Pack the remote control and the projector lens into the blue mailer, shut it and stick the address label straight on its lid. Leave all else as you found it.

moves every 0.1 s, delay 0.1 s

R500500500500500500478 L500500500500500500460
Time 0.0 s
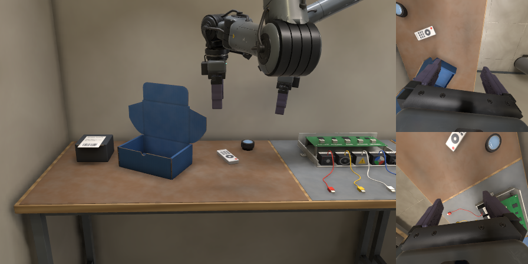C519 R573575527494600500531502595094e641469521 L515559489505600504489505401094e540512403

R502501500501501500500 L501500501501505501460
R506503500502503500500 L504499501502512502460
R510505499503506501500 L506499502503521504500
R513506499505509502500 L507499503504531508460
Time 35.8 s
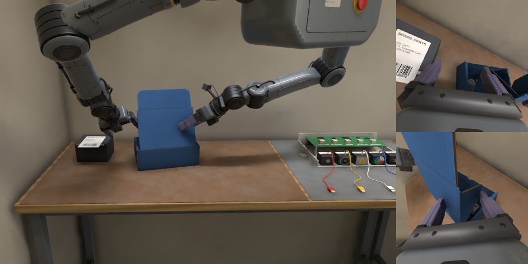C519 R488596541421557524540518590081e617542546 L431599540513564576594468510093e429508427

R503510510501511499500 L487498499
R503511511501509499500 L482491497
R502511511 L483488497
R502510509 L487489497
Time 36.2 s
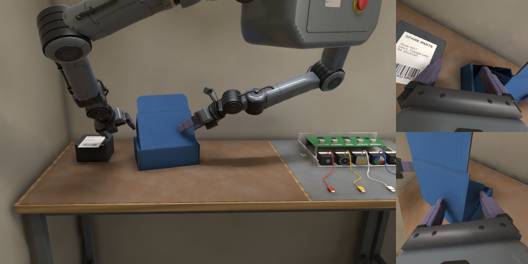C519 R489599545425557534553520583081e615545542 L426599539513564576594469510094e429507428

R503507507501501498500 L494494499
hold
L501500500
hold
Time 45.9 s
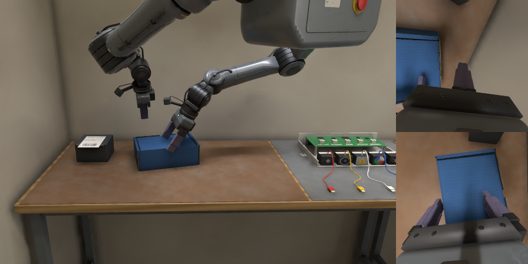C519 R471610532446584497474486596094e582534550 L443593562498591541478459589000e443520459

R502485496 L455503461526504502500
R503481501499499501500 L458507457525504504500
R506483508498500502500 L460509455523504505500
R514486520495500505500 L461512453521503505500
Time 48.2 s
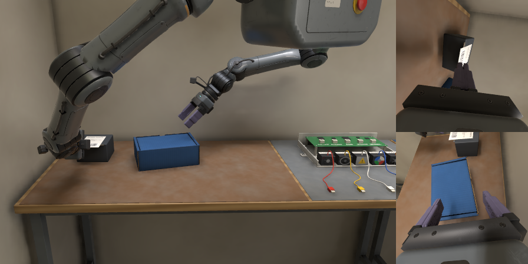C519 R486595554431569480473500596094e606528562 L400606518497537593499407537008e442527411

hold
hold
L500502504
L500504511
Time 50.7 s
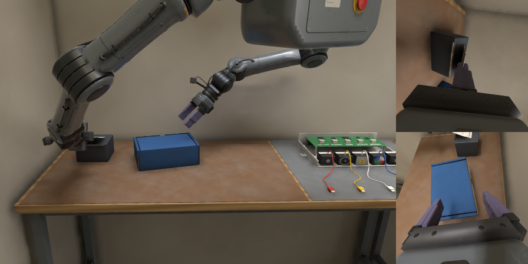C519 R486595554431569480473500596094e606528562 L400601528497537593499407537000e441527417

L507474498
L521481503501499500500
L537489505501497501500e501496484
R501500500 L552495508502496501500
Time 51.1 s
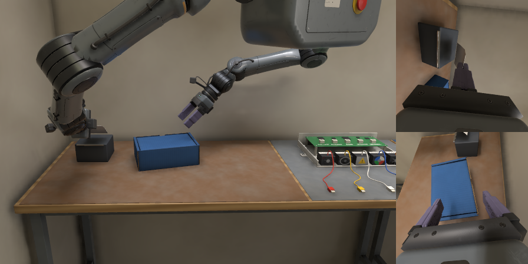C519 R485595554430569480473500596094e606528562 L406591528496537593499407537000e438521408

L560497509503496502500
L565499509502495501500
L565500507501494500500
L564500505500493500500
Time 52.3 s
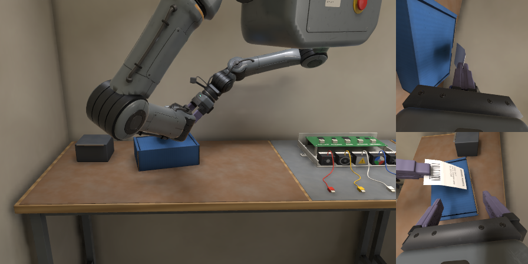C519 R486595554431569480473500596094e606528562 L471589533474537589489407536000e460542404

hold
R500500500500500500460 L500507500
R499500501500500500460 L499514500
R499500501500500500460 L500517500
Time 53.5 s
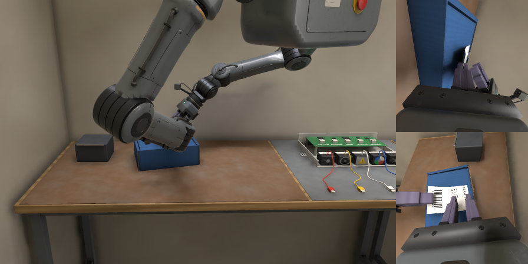C519 R470601550431569480472500596014e590530557 L472604530475547585488411545000e463544405

L501502499499500499500
hold
hold
hold
hold
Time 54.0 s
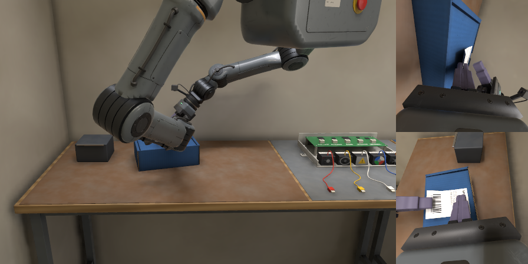C519 R468602550431569480472499596000e587530556 L472605530476548584487412546000e463544405

hold
hold
R501500500
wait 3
R495508495 L500500500500500500514
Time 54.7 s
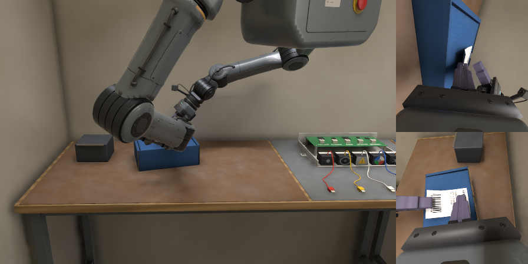C519 R468602550431569480472500596000e587530556 L472605530476548584487412546000e463544405

R491515492
R492515493
R495510499
R498508501
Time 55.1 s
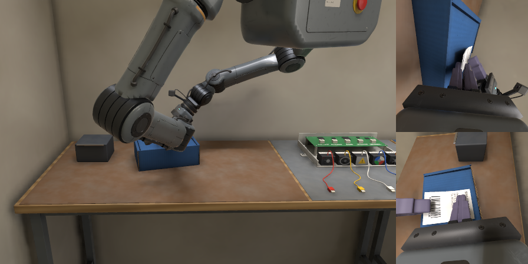C519 R465607547431569480472500596000e583531553 L472605530476548584487412546014e463544405

R499506500 L501499499
L502495492
L504491484
L501487479
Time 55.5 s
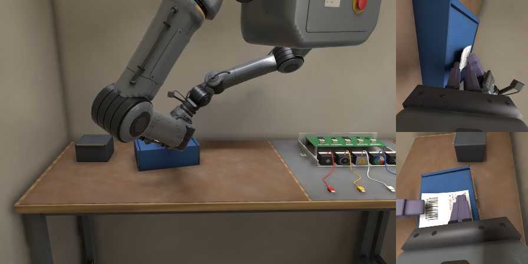C519 R464608548430569480472499596000e582531552 L472603528476548584487412546014e463543404

R503504497 L494484478
R505499490 L482480475
R506493482e512506499 L474477471
R505496479 L470475469
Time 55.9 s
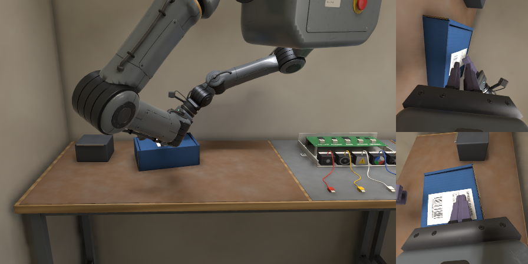C519 R466607545431569480472500596000e583532553 L468596517476548584487412547014e457536395

R505503481 L469474471
R504507489 L475479476
R501506496 L483485483
R501506500 L491492491
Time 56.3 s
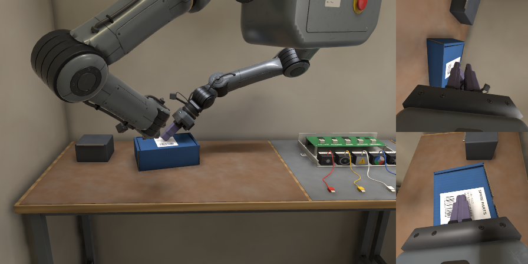C519 R467607538430569480472499596000e587535551 L456586505476548584487413547014e447518386

hold
hold
R504505498
R505499490
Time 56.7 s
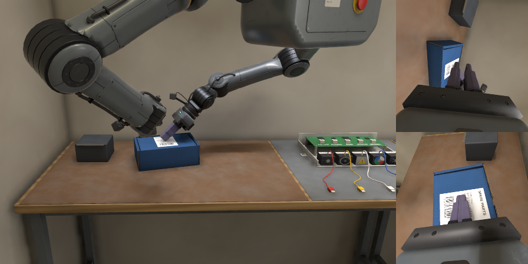C519 R467607539430569480472499596000e587535551 L455584504476548584487412546014e445514384

R507494482
R505496479
R504503481
R503507488
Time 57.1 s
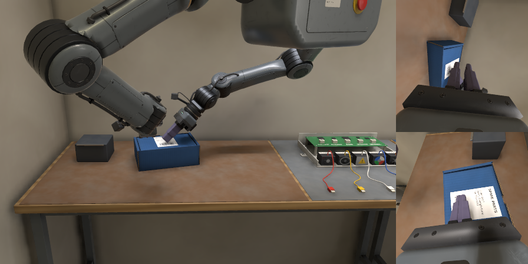C519 R469606531431569480472500596000e590536551 L455585504476548584487412546014e445514384

R502506496
R501506500
R502506500
hold
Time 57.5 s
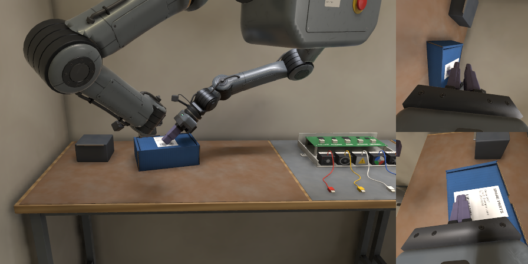C519 R469607529430569480472499596000e590537550 L455585504476548584487412546014e445514384

hold
hold
R503496500500500498540 L500500500500500499540
R504487500500500498540 L500500500500500499540
R503479502500500500540 L500500500500500500540
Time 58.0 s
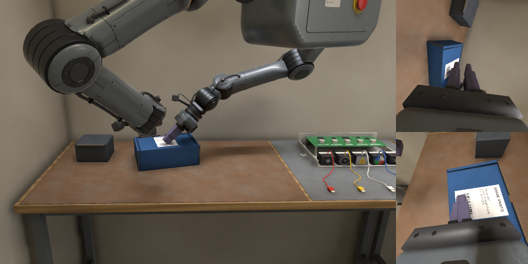C519 R470606529431570480472500596000e591537550 L455585504476548584486413546014e445514384

R507478505500500500540 L500500500500500500540
R517479508500500500540 L501500500500500500540
R526480512500500500540 L500500500500500500533
R534480515500500500528
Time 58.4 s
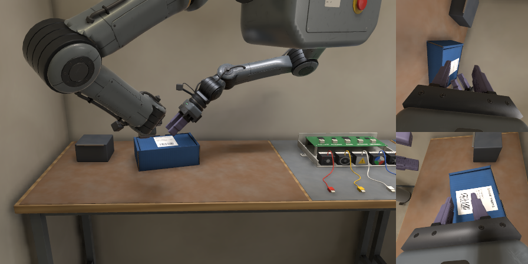C519 R475596532431569480472500596049e596534554 L455584504476548584486412546054e445514384

R536479517
R530483514e531492508
R520488509
R509494503
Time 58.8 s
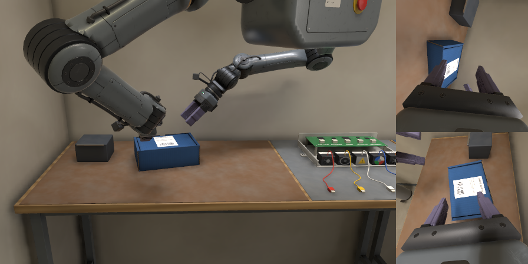C519 R489588539431569481473500596070e611530560 L455585504476548584486412546069e445514384

L500500500
hold
hold
hold
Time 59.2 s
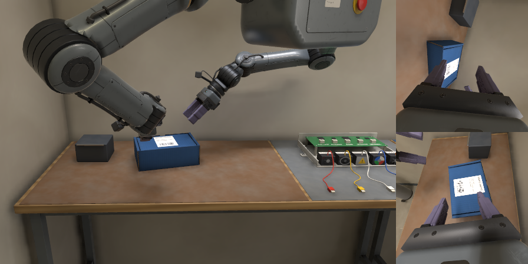C519 R490587539431569480472500596070e613529561 L455585504476548584486412546069e445514384

hold
hold
hold
hold
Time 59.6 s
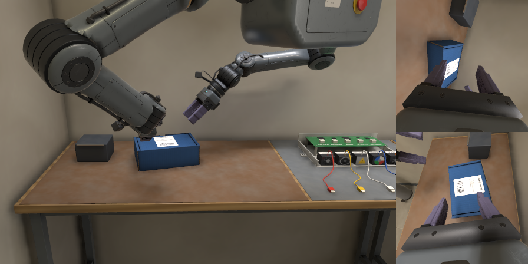C519 R490587539431569480472500596070e613529561 L455585504476548584486412546069e445514384

done
